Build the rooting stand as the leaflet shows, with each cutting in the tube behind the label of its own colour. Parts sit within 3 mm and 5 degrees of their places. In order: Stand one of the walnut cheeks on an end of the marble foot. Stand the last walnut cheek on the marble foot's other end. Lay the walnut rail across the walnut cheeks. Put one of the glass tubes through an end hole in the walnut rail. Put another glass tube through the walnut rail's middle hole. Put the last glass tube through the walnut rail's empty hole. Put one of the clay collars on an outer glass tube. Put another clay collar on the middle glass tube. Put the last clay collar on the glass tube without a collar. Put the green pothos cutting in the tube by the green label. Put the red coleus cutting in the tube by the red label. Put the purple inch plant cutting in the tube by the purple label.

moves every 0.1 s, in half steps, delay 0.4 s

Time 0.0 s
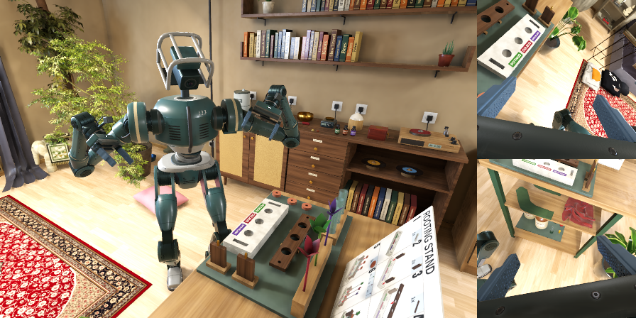C524 R400607473572562468488465407110e329633522 L521586505457563436410466527110e572613573

hold
R500496500 L500496500
R500482500e500482500 L500482500e500482500
R500466500e501466502 L500466500e500466500
R500454500e499454498 L500454500e501454502
R500450500e496452493 L500450500e503448501
R500452500e497454495 L500452500e503450501
R500460500e500458500 L500458500e500458500
R500460500e501460502 L500460500e500460500
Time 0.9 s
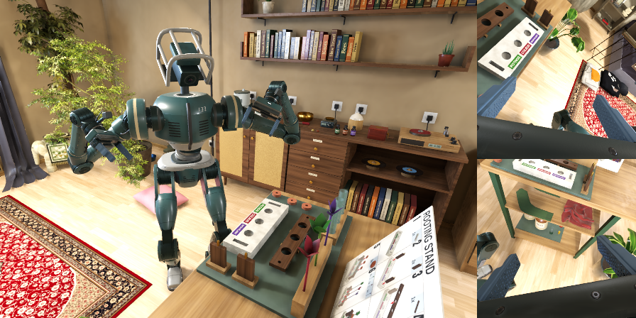C524 R400602473572562468488465407110e329629522 L521581505457563436410466527110e572609573

R500460500e501460502 L500460500e500460500
R500466500e503466505 L500466500e497468499
R500480500e506478510 L500480500e494484497
hold
hold
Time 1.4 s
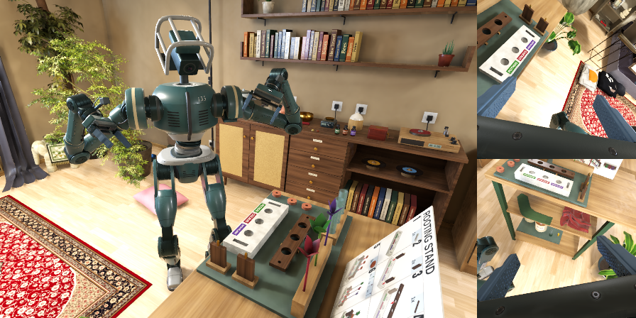C524 R400588473571562468488465407110e328614521 L521567505457563436410466527110e573594573

hold
hold
hold
B501499502
B504495510
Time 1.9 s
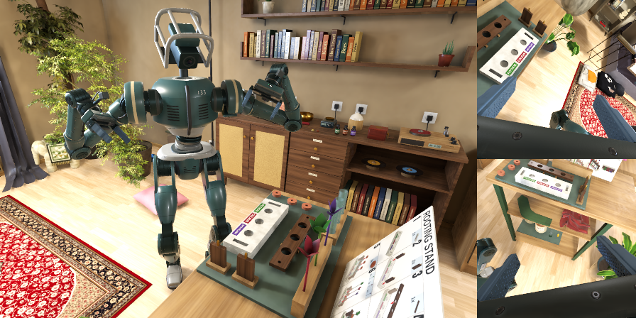C524 R400586473572562468488465407110e329612523 L521565505457563436410466527110e572592573

B507490520
B512485531
B516480540
B519476549
B522472557
B525470563
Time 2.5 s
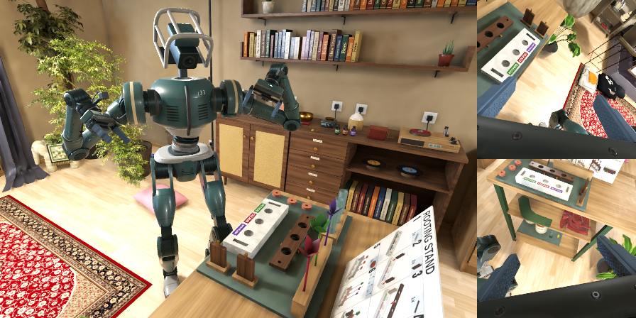C524 R401586470572562470491465407110e329612517 L522565505459563434409466524110e570592575

B527468567
B528467570
B528466571
B528466571
B528467570
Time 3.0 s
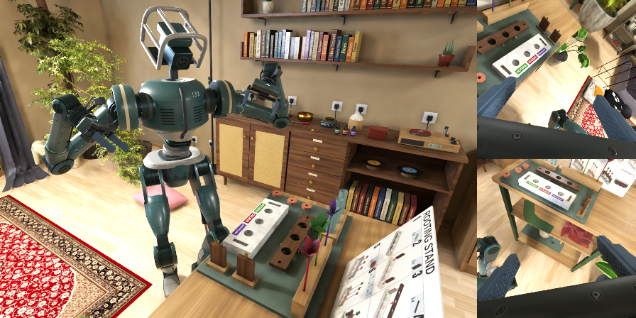C524 R413586446577562486512465407110e333612472 L522565507474563427406466503110e553592587

B527469567
B524471562
B521473555
B518477547
B515481539
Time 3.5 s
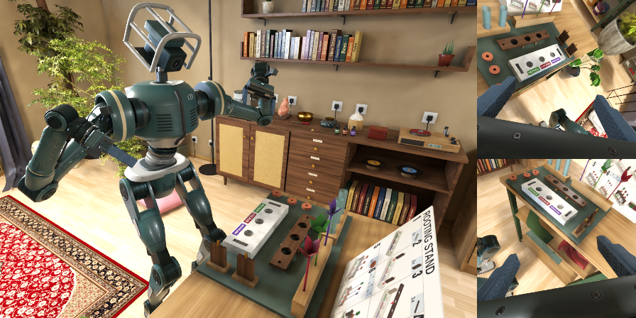C524 R431586424578562506534465413110e345612434 L523565510493563423408466480110e535592594

B511486529
B507491519
B503496509
hold
hold
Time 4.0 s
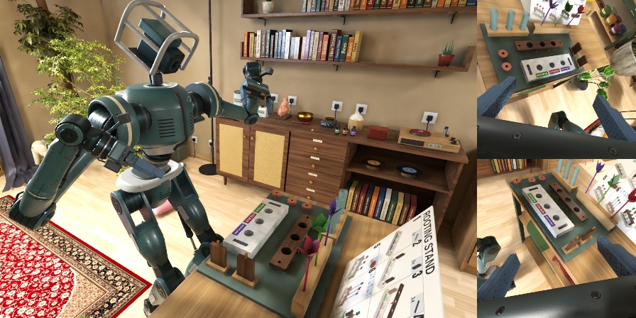C524 R450586410575562521551465421110e364612402 L523565512508563423414466462110e518592597

hold
hold
hold
hold
R503500501503500501500
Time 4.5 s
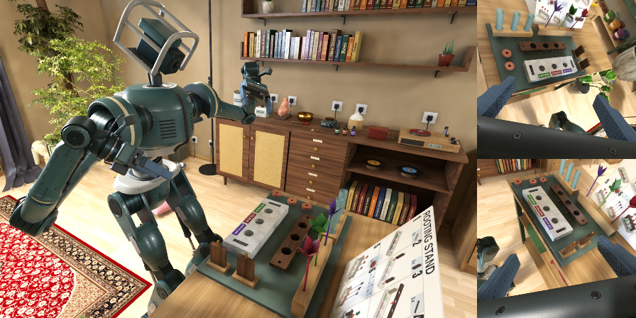C524 R454586408575562524554465423110e368612397 L523565513511563423415466459110e515592598

R509502499505502501500e510500494
R513502499509504504500e517502490
R517502502510506506500e521502488
R522504501513506506500e524500486
R524506502516508507500e529500486
R529506502515510510500e533498481
R534506503517510513500e537494476
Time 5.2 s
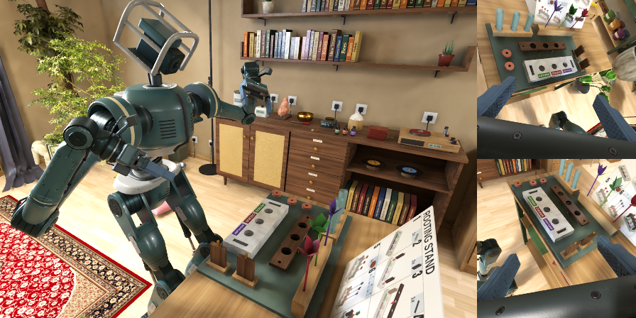C524 R456586408574562526553469421110e370612396 L523565513511563423415466459110e515592598

R537508504518512515500e541492474
R538508506518514515500e543490475
R539508508517516518500e543486475
R541510507515518519500e546482476
R541514504514520520500e546478476
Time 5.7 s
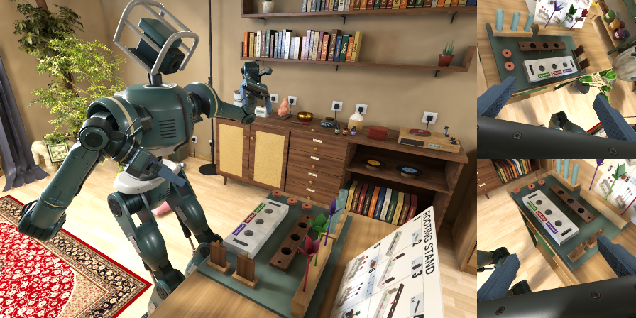C524 R463587409570565529549485414110e378611391 L523565513511563423415466459110e515592598

R541516504511522524500e545474474
R538514501508524523500e545468474
R537514500506528522500e542466476
R535518496506530522500e538464478
R530518492503530521500e535462480
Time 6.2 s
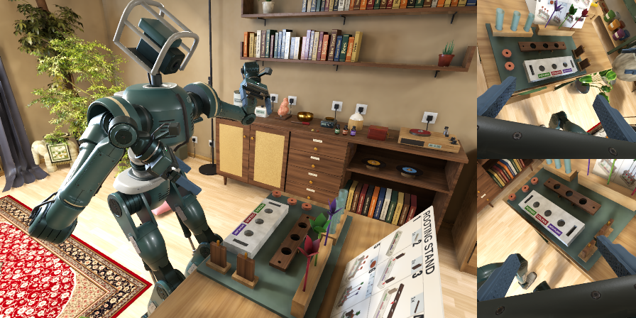C524 R475591411562573528533508406110e393605383 L523565513511563423415466459110e515592598

R528518489499532519500e531460482
R523514484496534516500e528458484
R521514481495534515500e524460486
R518514478494532513500e521462488
R513512474493532511500e517462490
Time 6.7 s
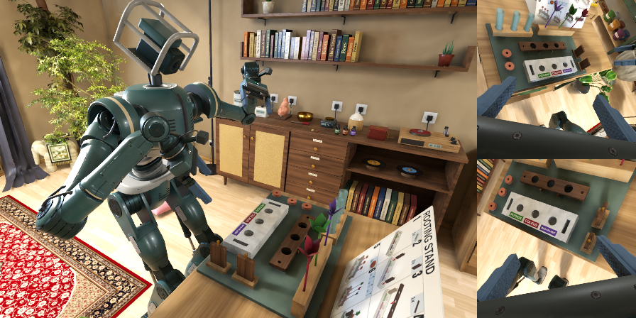C524 R485596410551585516504516401110e404595377 L523565513511563423415466459110e515592598

R510510473492530509500e516464491
R508508474492528507500e512468493
R507506475493526504500e509472495
R505504476493522504500e506472494
R502502480495518503500e504476495
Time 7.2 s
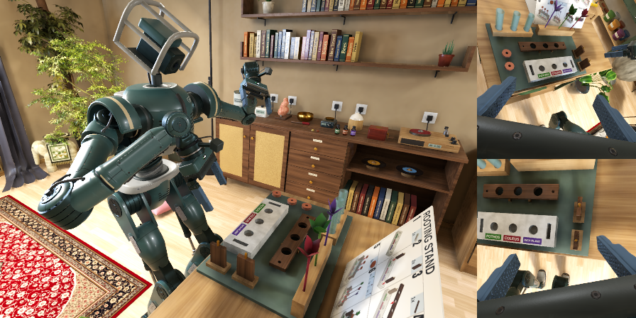C524 R490599403541591496471509405110e410584373 L523565513511563423415466459110e515592598

R503500485494514501500e502484496
R501500490496508500500
R500500496498504501500
hold
hold
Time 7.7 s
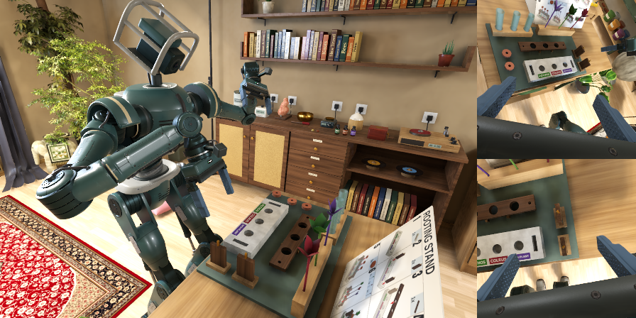C524 R491601397535592482451501413110e411578372 L523565513511563423415466459110e515592598

R501522502500498500460 L512508493503504498460
R502546503500498500460 L528516484507512496500
R502572503499500498460 L545524474511518491500
R500588504499500498460 L559532466515524489500e518464499
R499586503500498500460 L566538462516528488500e533472477
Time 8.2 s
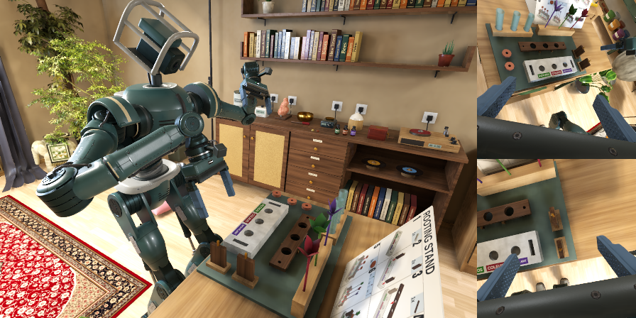C524 R491601396534592479448500414110e411578372 L523565513511564424415466460110e515591598

R501572502500498500460 L570540462515528487500e541494456
R500554500500500500460 L570538462515528487500e547512436
R498538501 L569538460516528488500
R500520500 L568538461516528488500
L568538461517528486500
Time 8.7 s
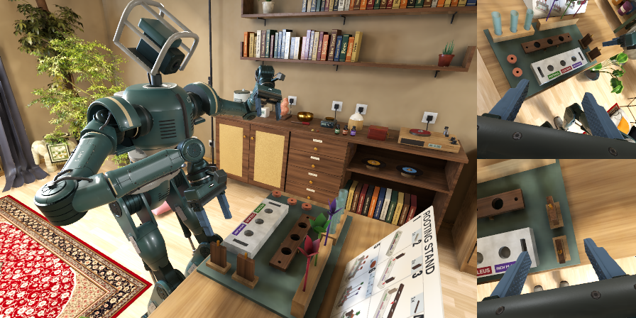C524 R491620397535592479449500414072e407585373 L535572506502571430407476473072e519585596

L569538463517526486500
L569538463516526488500e531478438
L565536465516526488500e525476447
L558530469514524488500
L542522476508516491500
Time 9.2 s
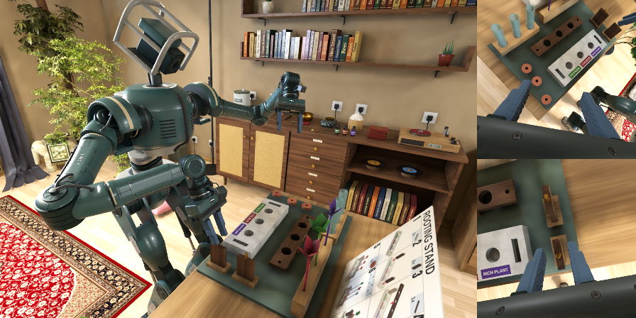C524 R491629398535592479449500414032e406588374 L556584494493582444400491499070e533587573

L524512486506510494500
L510504494
L503502498
hold
hold
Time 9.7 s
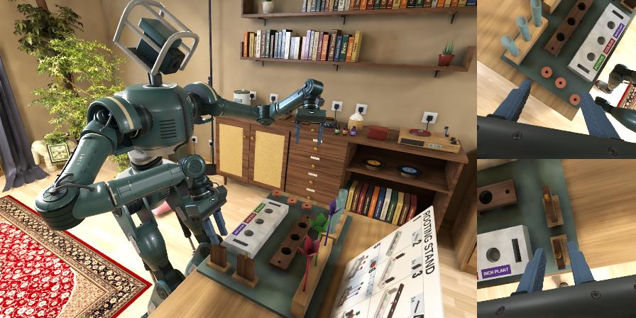C524 R491629398535592480449500414032e406588374 L571592486491589456402499519070e537582561

R500512500
R500524500
R498538501
R498546501
R500548500
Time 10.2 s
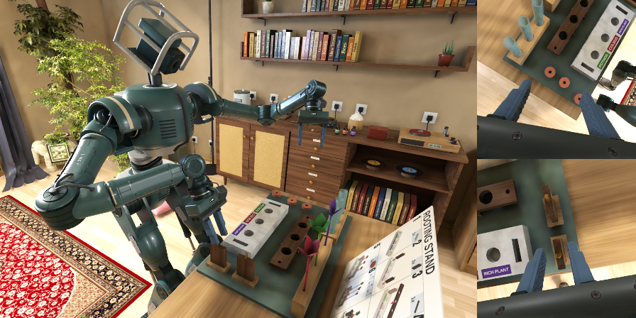C524 R491629398535592480449500414032e406588374 L572593486491590457402500520070e538582561

R500544500
R500532500
R500520500
R498512501
hold
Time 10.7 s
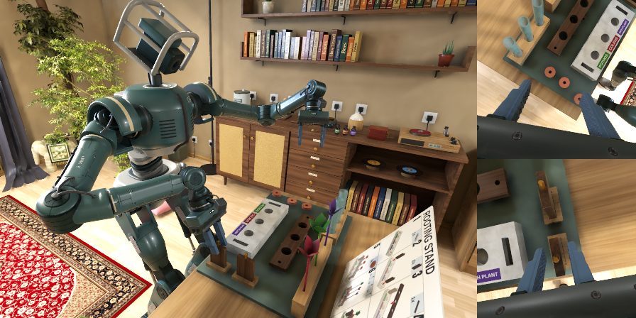C524 R491639398535592480449500414032e405591375 L572592486491590457402500520070e538582561

hold
R502498499500500500468
hold
hold
hold
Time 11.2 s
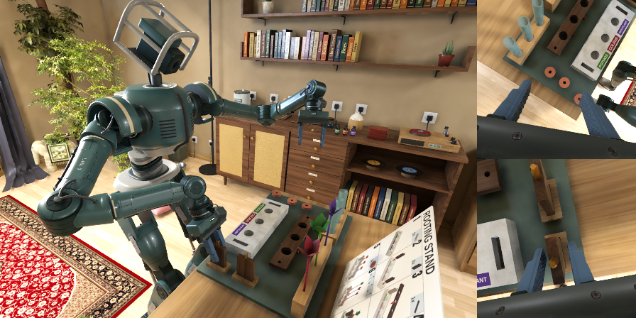C524 R491644398535592480449500414032e404593376 L572593486491590457402500520070e538582561

hold
hold
hold
hold
R500480500
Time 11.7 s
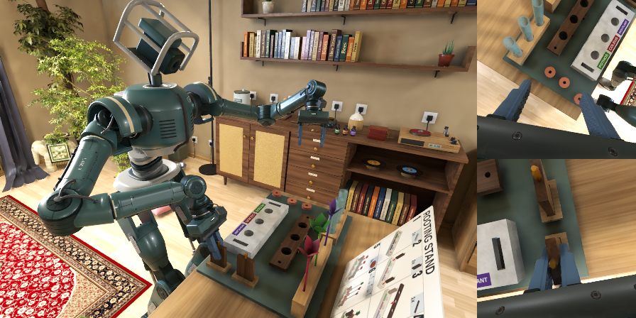C524 R491644398535592480449500414012e404593376 L572593486491590457402500520070e538582561

R500458500
R502436503
R506424510
R519434528e542482497
R534454547
R548476567
R556492581
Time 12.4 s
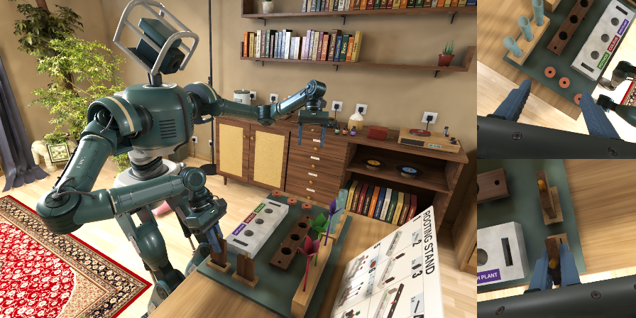C524 R492633398535591480449500414011e407590375 L572592486491590457402500520070e538582561

R561498587
R561498587
R560500588
R560500588
R560498588e585488555
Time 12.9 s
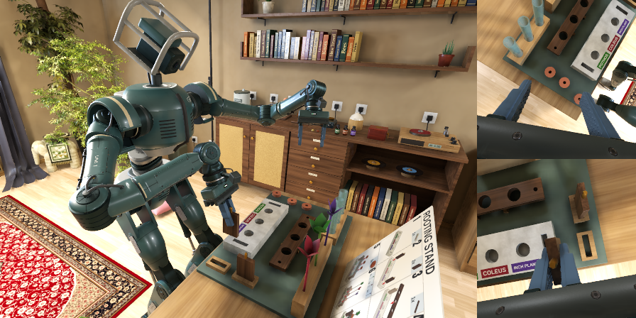C524 R503625415534592479449500414011e430592381 L572593486491590457402500520070e538582561

R561498587e583470556
R561498587
R560498588
R559498586
R558498584501500497500
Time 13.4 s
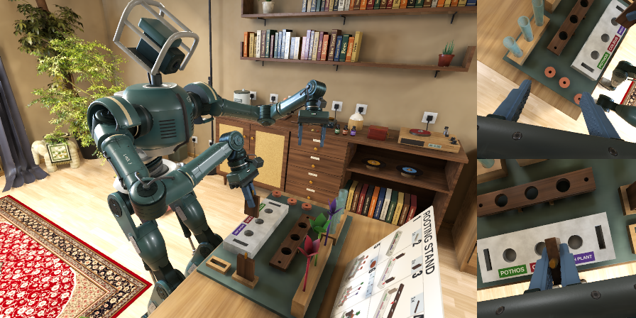C524 R520624439535591479449499414011e455590396 L572593486491590457402500520070e538582561

R551500572
R540504558
R524512534
R511518515
R502514503
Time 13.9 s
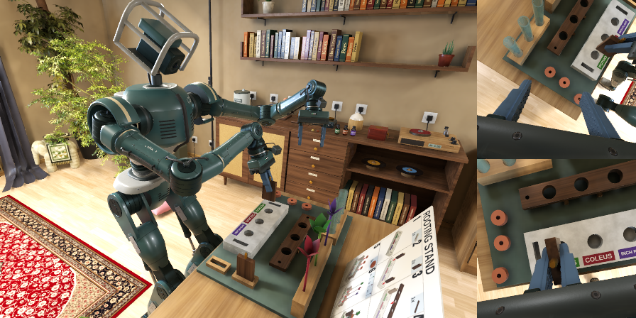C524 R536624462535591479449500414011e471587418 L572593486491590457402500520070e538582561

hold
hold
hold
R502516499
R502532499
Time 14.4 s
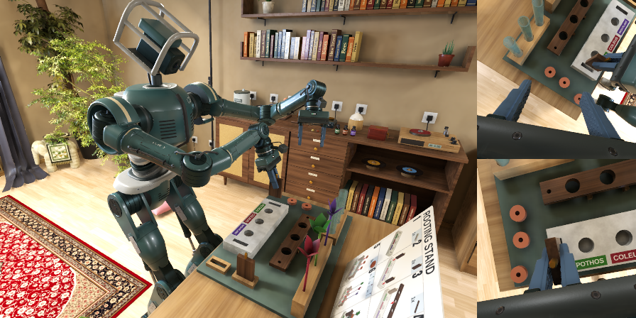C524 R540627469536591479449500414011e473587423 L572592486491590457402500520070e538582561

R501538497
R499534498
R500526500
R500520500
R500518500
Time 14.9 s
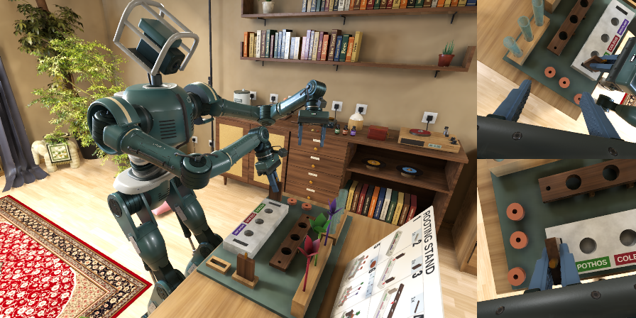C524 R540632468536591479449500414011e472590423 L572593486491590457402500520070e538582561

R500516500
R500510500
hold
hold
R500500500499500503521
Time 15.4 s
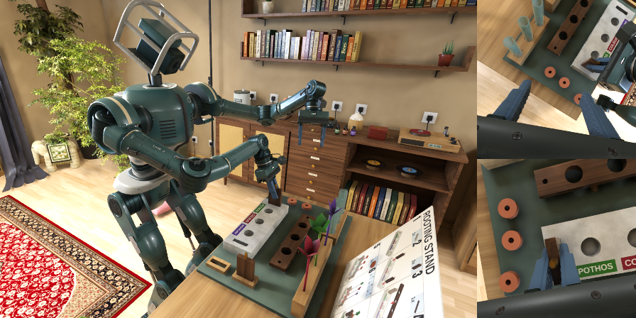C524 R540638468536591479449500414011e471593423 L572593486491590457402500520070e538582561

hold
R500500500500500500500
hold
hold
hold
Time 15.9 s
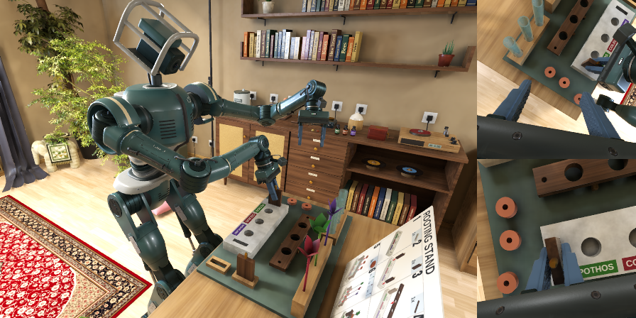C524 R540639468535591479449499414021e472593423 L572593486491590457402500520070e538582561

R500480500
R500456500
R501428497
R498414492
R491424473
R483446450
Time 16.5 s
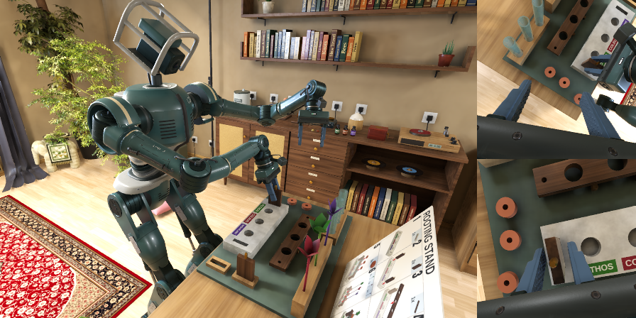C524 R540636468535591479449500414032e472590423 L572593486491590457402500520070e538582561

R473476425
R468498408
R463510399
R462512397
R463512399500502500500
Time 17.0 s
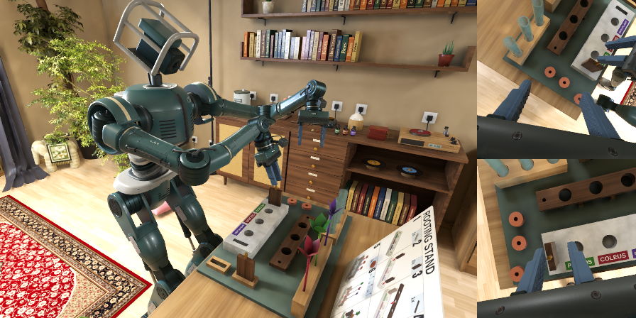C524 R538618460535591479449500414032e470583413 L572593486491590457402500520070e538582561

R463512399
R465512398
R464510396
R462512397
R463512399
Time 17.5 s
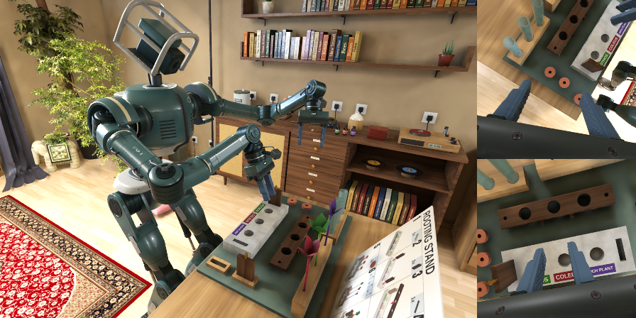C524 R528620433535591479449500414032e453586392 L572593486491590457402500520070e538582561

R463510399
R463512399
R467512411
R474510430
R484516456
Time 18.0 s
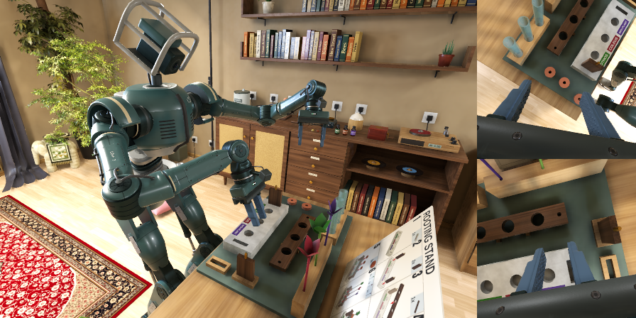C524 R519623407535591479449500414032e436586381 L572593486491590457402500520070e538582561

R494520481
R497514495
R499506498
hold
hold
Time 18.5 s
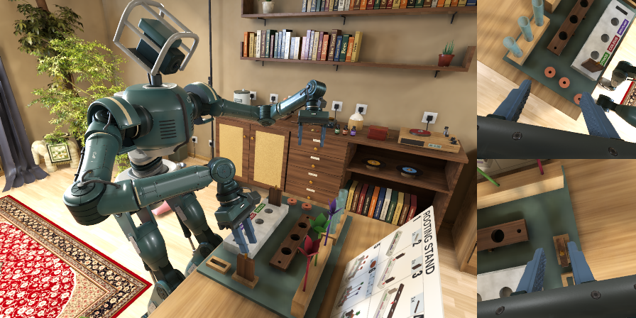C524 R511627386534592479449500414032e420586375 L572592486491590457402500520070e538582561

R501512502
R499524503
R498538501
R500546500
R500548500
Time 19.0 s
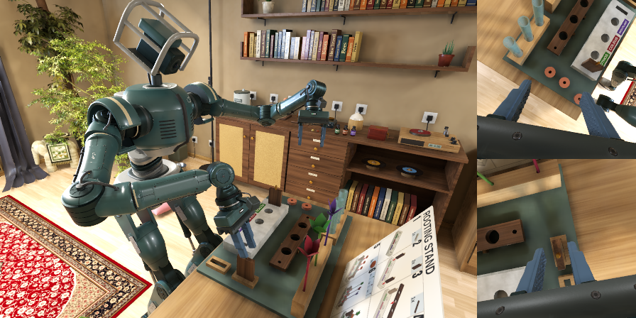C524 R511630386534591479449500414032e420586375 L572592486491590457402500520070e538582561

R501542502
R501532502
R500522500
hold
R498502501
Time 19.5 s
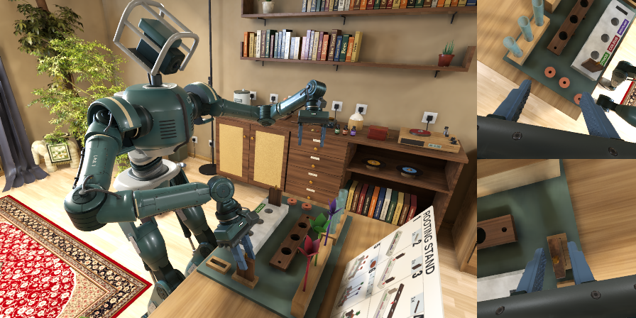C524 R510640386534592479449500414032e419590376 L572593486491590457402500520070e538582561

R500500500500500500468
hold
hold
hold
hold
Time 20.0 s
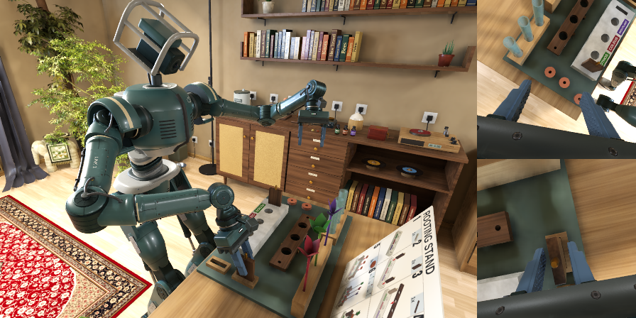C524 R510644386534592479449500414028e419592377 L572592486491590457402500520070e538582561

hold
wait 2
R500480500
R500460500
R499446503
R498444513
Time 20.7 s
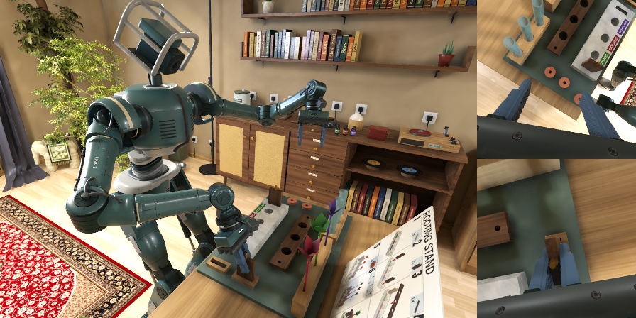C524 R511644386534592479449500414011e419592377 L572593486491590457402500520070e538582561

R497454539
R494468566
R491474586
R489476594
R491480584
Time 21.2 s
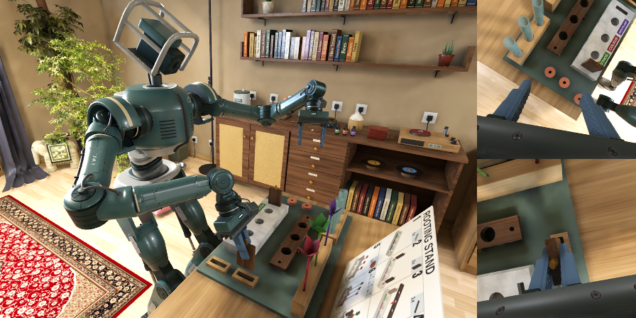C524 R510631390535591479449500414011e420588376 L572592486491590457402500520070e538582561

R493488564
R495502540
R498514517
R500512507
hold
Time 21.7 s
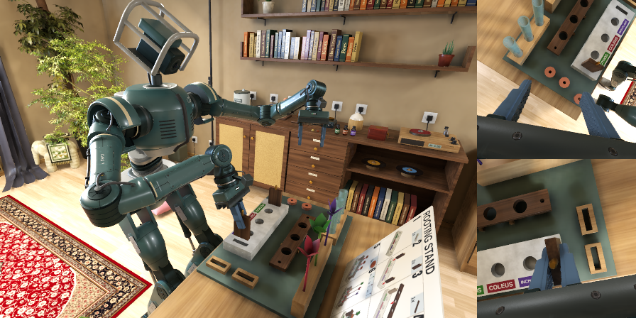C524 R508626410535591479449500414011e427589378 L572593486491590457402500520070e538582561

R500502500
hold
hold
hold
R500516500
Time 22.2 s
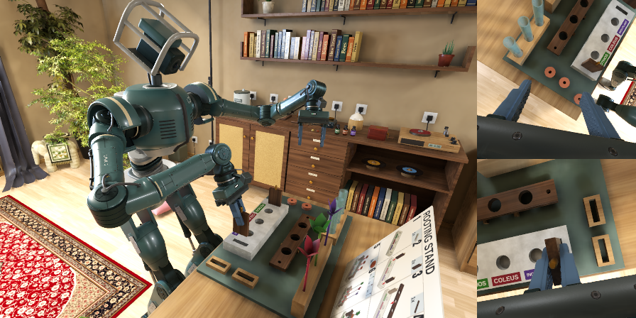C524 R507627414535591479449500414011e430590380 L572592486491590457402500520070e538582561

R499532498
R499536498500498500500
R502530499
R500526500
R500522500
R500518500
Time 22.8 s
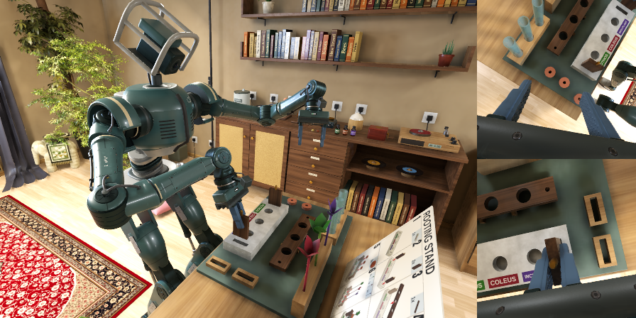C524 R507632414534592479449500414011e428592380 L572593486491590457402500520070e538582561

R500514500
R500510500
hold
hold
R500500500500500500521
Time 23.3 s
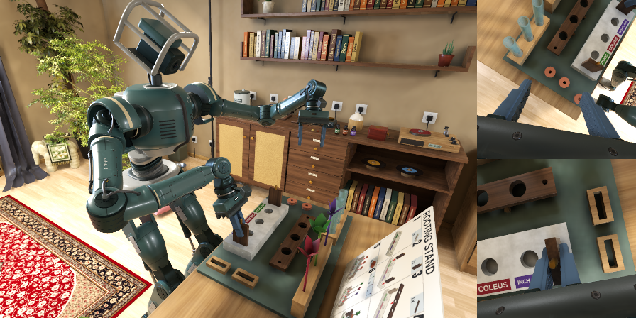C524 R507638414535592480449500414011e427595381 L572592486491590457402500520070e538582561

hold
hold
hold
hold
hold
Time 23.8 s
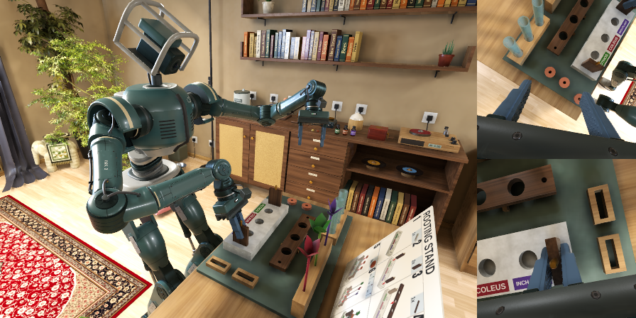C524 R507639414535592480449500414023e427595381 L572593486491590457402500520070e538582561

hold
hold
R500484500 L495508482500502500500
R500462500 L488520463500506500500
R501438497 L480536440502510499500
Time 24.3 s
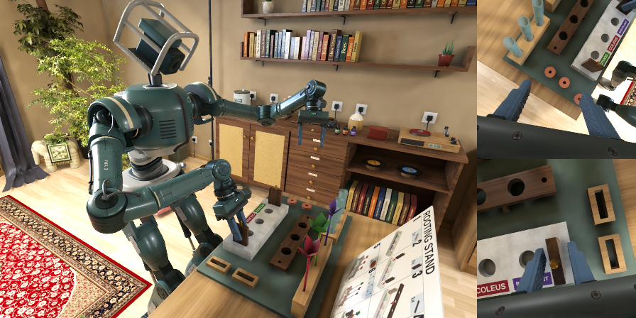C524 R507639414535592480449500414032e427595381 L572593486491590457402500520070e538582561

R498420497500500500522 L473546421502512499500
R493412488500498500500e504454486 L467550411500514500500
R486414476500492500500 L467550411500514500500
R475420461501482497500 L470550411502514499500
R466428448500474496500 L470550411502514499500
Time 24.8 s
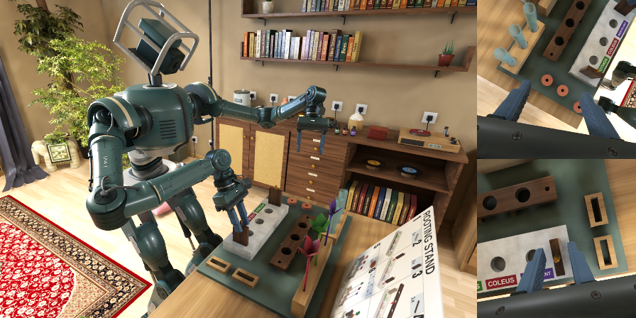C524 R507626414535591479449500414032e429590379 L568600474488590458404500527070e538585553

R462434441498472497500 L467550411502514499500
R461438440498470497500 L468550412500514500500
R460440438498470497500 L470550411500514500500
R460440438500472496500 L471550413502514499500
R462442441500474496500 L472554419501514497500
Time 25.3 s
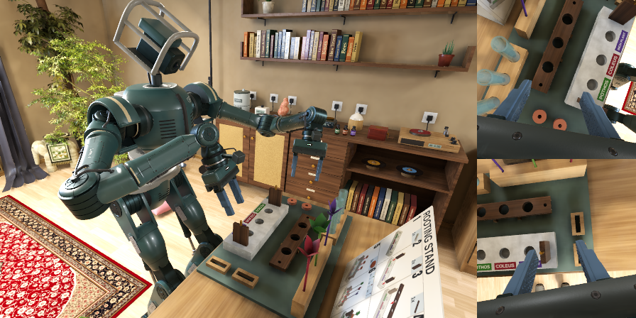C524 R501607404540591485463500407054e420580374 L560612451483591461408499538070e537588538

R467450450498478497500 L475558432499512498500
R476466466499484498500 L483562454500506500500
R486480480500490500500 L491560473500502500500
R494490490 L496550486
L500532496
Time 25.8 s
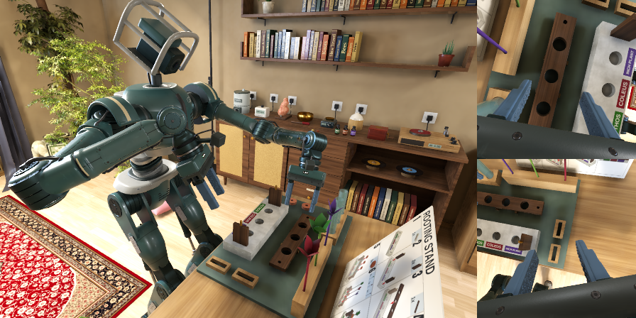C524 R490591387546589495488500401054e400573371 L551627428478591465414499551070e531588516

L500518500
hold
hold
hold
L501512502
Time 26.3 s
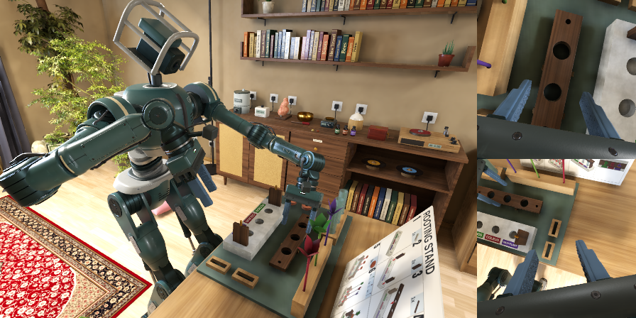C524 R488587383546589498494500400054e396571371 L549640423478591465415499552070e526591508

L501526502
L500538500
L500542500501502497500
L500536500
L500524500500500500500
L500510500
